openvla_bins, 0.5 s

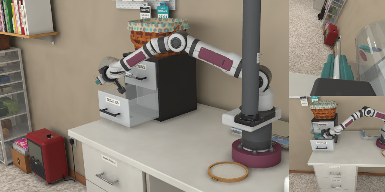R -198 -67 1799, -38 14 91, 76 -51 40, 10. Camera 636, -5 -96 -28

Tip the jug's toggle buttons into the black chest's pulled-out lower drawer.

131 124 123 153 121 147 0
